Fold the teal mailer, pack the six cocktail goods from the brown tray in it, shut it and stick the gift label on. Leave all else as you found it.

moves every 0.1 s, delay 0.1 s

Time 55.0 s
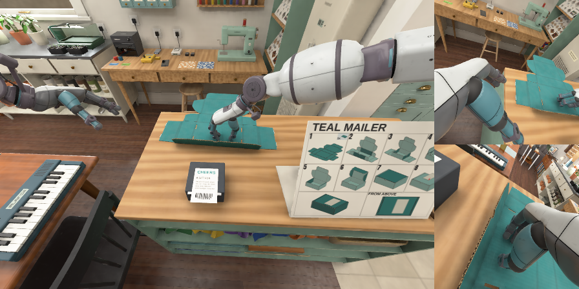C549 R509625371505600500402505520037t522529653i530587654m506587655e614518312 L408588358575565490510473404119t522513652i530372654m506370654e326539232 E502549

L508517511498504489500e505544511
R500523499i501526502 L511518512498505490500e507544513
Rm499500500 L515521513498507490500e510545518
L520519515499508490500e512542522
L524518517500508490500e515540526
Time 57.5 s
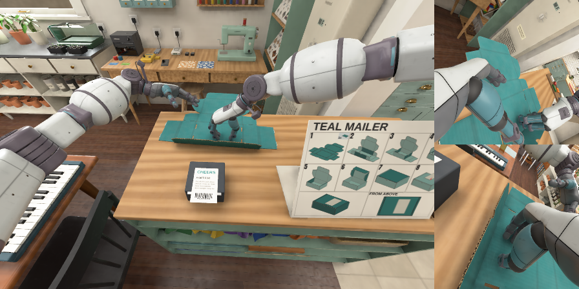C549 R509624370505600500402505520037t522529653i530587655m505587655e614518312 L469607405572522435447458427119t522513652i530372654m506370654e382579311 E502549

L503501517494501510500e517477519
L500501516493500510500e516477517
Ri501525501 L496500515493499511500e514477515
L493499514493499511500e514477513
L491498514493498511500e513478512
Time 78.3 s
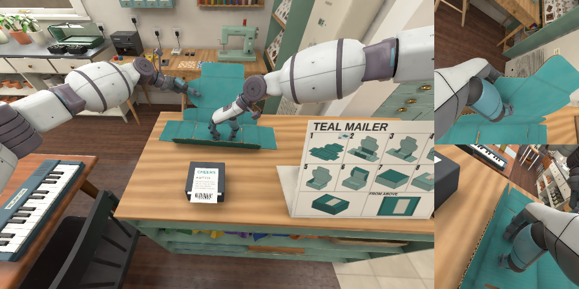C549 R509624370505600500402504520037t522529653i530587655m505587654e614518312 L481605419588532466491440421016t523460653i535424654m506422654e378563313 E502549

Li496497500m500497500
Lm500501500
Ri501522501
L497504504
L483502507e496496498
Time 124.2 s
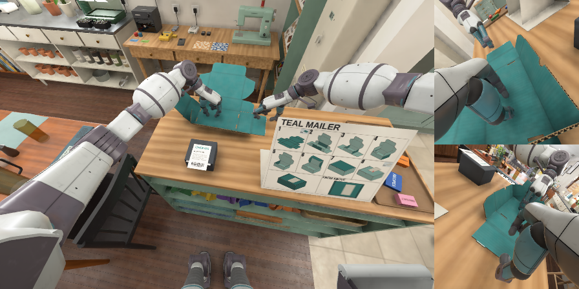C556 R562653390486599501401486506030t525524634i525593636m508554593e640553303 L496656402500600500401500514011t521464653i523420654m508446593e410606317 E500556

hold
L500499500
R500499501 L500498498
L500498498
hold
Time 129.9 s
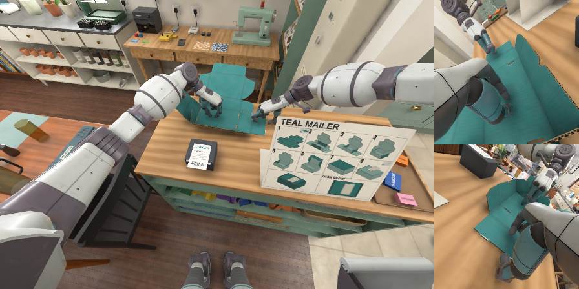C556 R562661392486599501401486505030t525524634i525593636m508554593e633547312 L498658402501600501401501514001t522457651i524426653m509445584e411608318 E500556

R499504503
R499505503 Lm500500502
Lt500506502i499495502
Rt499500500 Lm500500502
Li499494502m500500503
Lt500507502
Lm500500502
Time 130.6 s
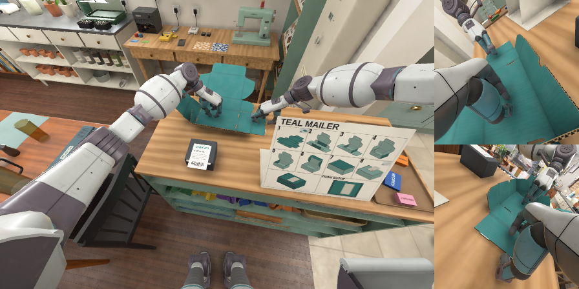C556 R562661393487599501401487505030t524524633i525593636m508554593e633548312 L498658403501600501401501514000t522457651i524426653m509446588e411608318 E500556

R498503503 Lm500500502
R497503504e501505499
R496503504e501507499
R496503504e501507499 Lm500500501
R495503504e500507499
R494503504e500507499
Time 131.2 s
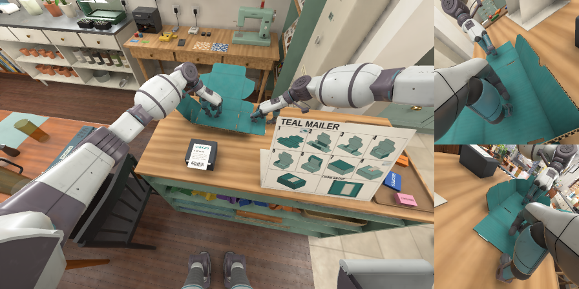C556 R561661393487599501401487505030t524524634i525593636m508554593e633550312 L498658402501600501401501514000t522457651i524426653m509446590e411608318 E500556

R494503504e500507499
R494504504e500507500
R499503503 L495526500
Rt499502499 Li499493502
hold
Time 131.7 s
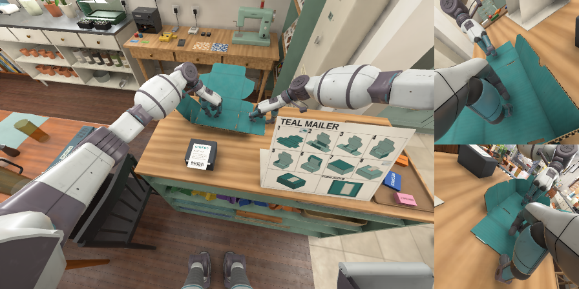C556 R559661393487599501401487505031t524522634i525593636m508554593e633552311 L497658403501600501401501514000t522457651i524427653m509446591e410608318 E500556

R499503503t500502499
Rt499502499
hold
Rt499502499
R497504503
R495504503
R494504504t499502499
Rt499503499
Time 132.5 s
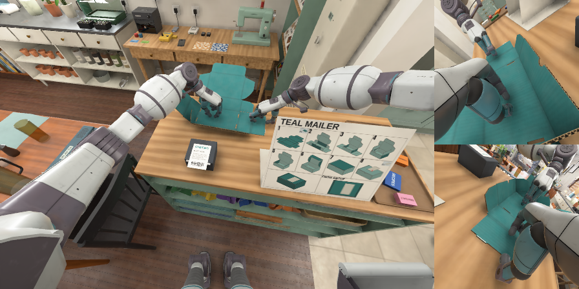C556 R559661393487599501401487505031t524523634i525593636m508554593e633552311 L497658403501600501401501514000t522457651i524426653m509446591e410608318 E500556

R494504503
R494504503
R493505503
Rt498504498
R493504503
R493503504t498505497
R493501504
R492499504
R492497504
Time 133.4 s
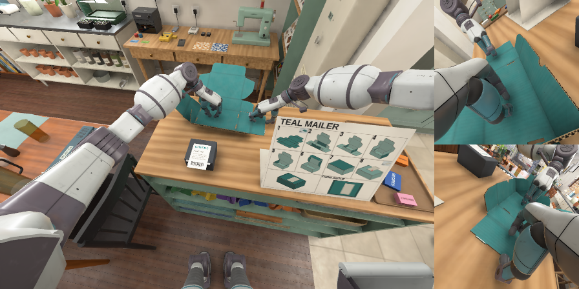C556 R559661393487599501401487505031t525522634i525593636m508554593e633552311 L497658402501600501401501514000t522457651i524426653m509446591e410607318 E500556

R491496504
R492495504t498506496 L496526499
R492494504
R492492504t498506496
R491491504
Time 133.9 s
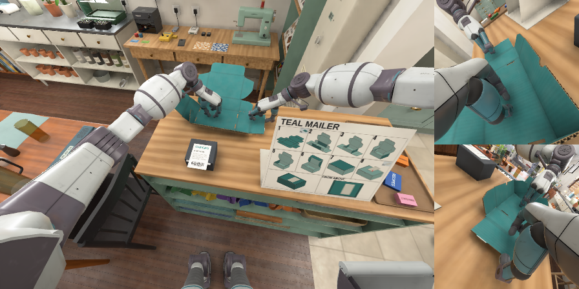C556 R558657394487599501401487505030t525523633i525593636m508554593e634551311 L496658403500600501401500514001t522458651i524428653m509446591e410607318 E500556

R489490504
R487488504t498504498
R488491505t498503499
R492498504
Rt499500501
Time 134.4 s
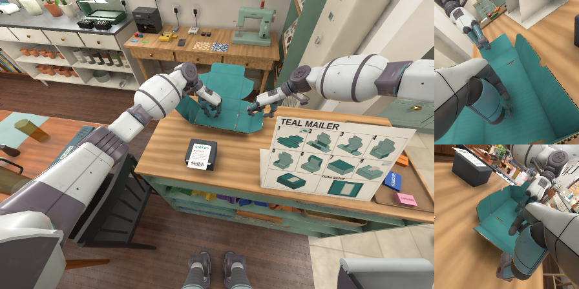C556 R555650394487599502401487505027t523527631i525593636m508554593e634547311 L497658403500600501401500514001t522459651i524428653m509446591e410607319 E500556

hold
Rt500499502
hold
Rt500499501
hold
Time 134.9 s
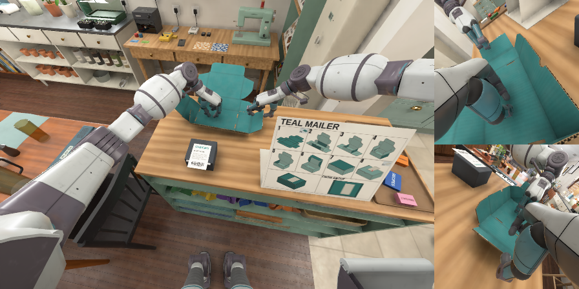C556 R555650394487599501401487505029t524525633i525593636m508554593e634547311 L497658403500600501401500514001t522459651i524428653m509446591e410607318 E500556

hold
hold
R491494502t500501500
R485486502498500501500e500499499
R481485504e499504500
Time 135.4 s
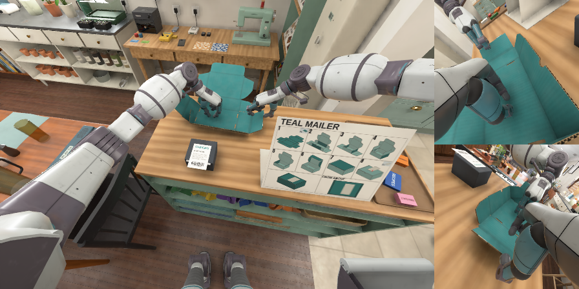C556 R554649394487599501401487505030t524524634i525593636m508554593e634546311 L497658403500600501401500514001t522459651i524428652m509446591e410607318 E500556

R481491506t500499500e497507502
R479496507
R482497508
R499496504
R518496499
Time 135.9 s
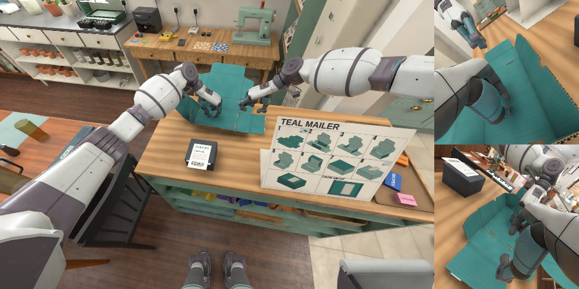C556 R544642396486599500401486505030t524523633i525593636m508554593e632548313 L497658403500600501401500514001t522458651i524428653m509446591e410607318 E500556

R529494497e516495485
R528493500500500501500e514495487
R519488516500500503500e504506496
R510485533499500506500e493518506
R505482543499499507500e485524512
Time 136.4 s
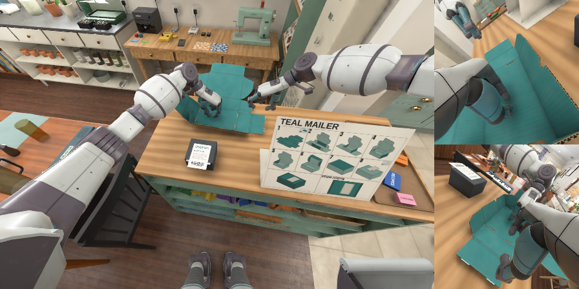C556 R554637396484599501401484505030t524523633i525593636m508554593e637547308 L496658403500600501401500514001t522458651i524428653m509446591e410607319 E500556

R505484541499500506500e482523513
R504491527500500504500e488514508
hold
hold
hold
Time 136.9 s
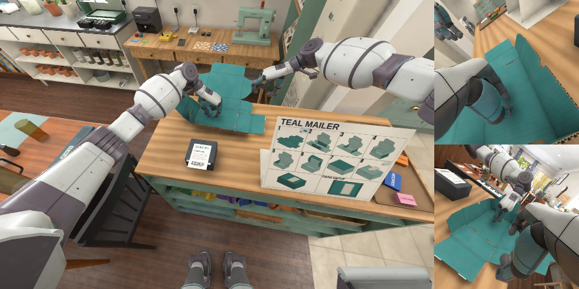C556 R557629410475597501403475505030t524523633i525593636m508554593e632555312 L497658403500600501401500514001t522458651i525428653m509446591e411607318 E500556

hold
hold
R500505504
R501505504
hold
hold
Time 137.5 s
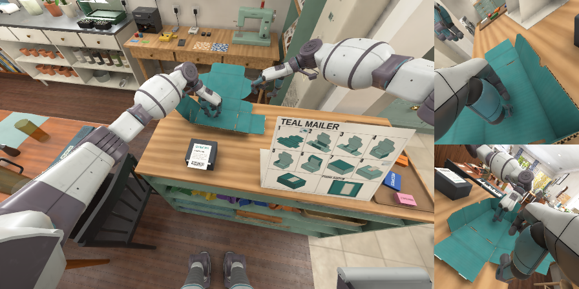C556 R557629410475597501403475505030t524523633i525593636m508554593e632556312 L497658403500600501401500514001t522458651i524428653m509446591e411607319 E500556

hold
Rt500500501i499501502m500500501
Rt501495509i499509511m500501514
Rt500482518i501523518m498515539
Rt499470517i504529515m497550556
Rt500471509i505523506m498565546
Rt499482502i505510501m500554521
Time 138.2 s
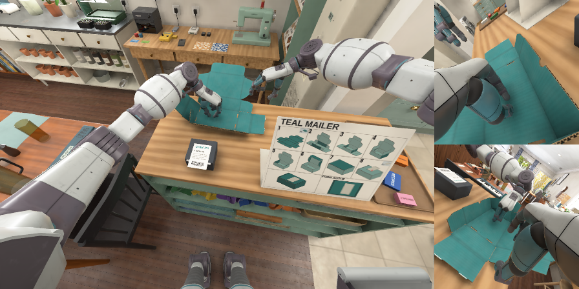C556 R557629410475597501403475505066t524506651i525616654m506569633e632556312 L497658403500600501401500514001t522458651i524428653m509446591e411607319 E500556

Rt498493499i503506499m500533503
Rt498496499m500515499
Rm500508500
hold
hold
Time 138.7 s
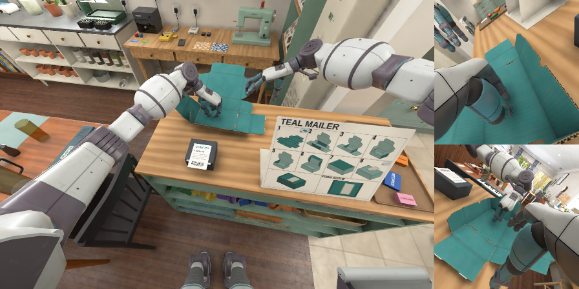C556 R557629410475597501403475505119t522486652i530630653m506630654e632556312 L497658403500600501401500514001t522458651i524428653m509446591e411607319 E500556

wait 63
Re498489504
Re497480506
Re496478506
Re495480506
Re495480506
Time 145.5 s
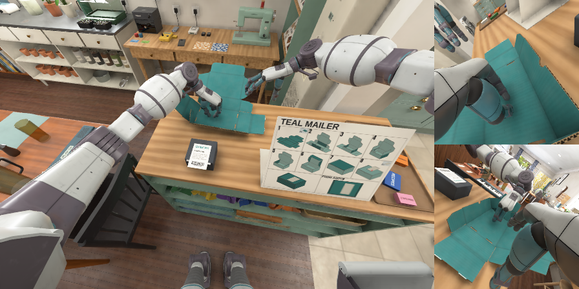C556 R557629410475597501403475505119t522486652i530630653m506630655e631549314 L497658403500600501401500514001t522458651i524428653m509446591e411607319 E500556

Re494480507
Re493481507
hold
hold
hold
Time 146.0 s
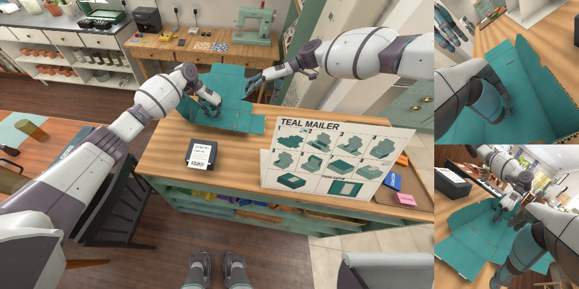C556 R557629410475597501403475505119t522486652i530630653m506630655e628540317 L497658403500600501401500514001t522458651i524428653m509446591e411607318 E500556

hold
R500503504
hold
hold
hold
R502508496499500499500t500507501i500494501m500498500
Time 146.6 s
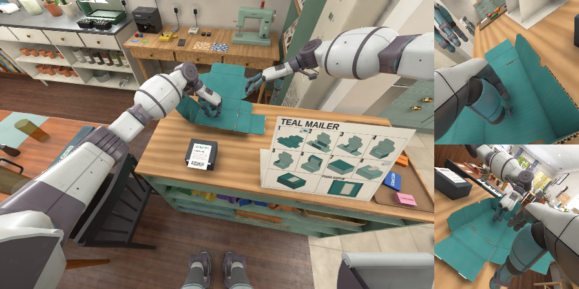C556 R557629410475597501403475505119t522486652i530630653m506630655e628540317 L497658403500600501401500514001t522458651i524428653m509446591e411607319 E500556

R504513488499500498500t500511501i500491501m500494500e513505490
R506515485t499513501i500489501m500491500e517510486
R506514485500500498500t499512500i500490500m500490500e517512485
R506513486500500498500t499511500i500490500m500489500e516511485
R505514486499500498500t500511500i500489500m500489500e515512485
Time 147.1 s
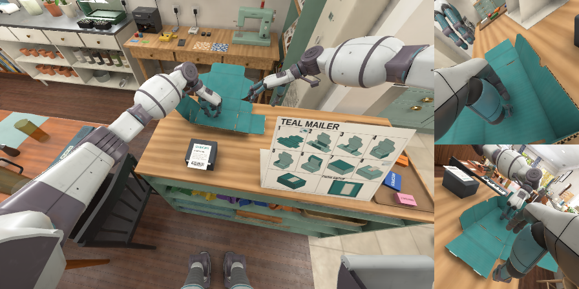C556 R559634402479598501402479505096t521502653i530616655m506620654e634543312 L497658403500600501401500514001t522458651i524428653m509446591e410607318 E500556

R505515485499500498500t500511500i500489500m500489500e514513486
R505514486t500511500i500489500m500489500e514512485
R504515487499500498500t500511500i500489500m500489500e511513486
R504518489t500509500i500489500m500489500e508515489
R502521494t500502500i500495500m500489500
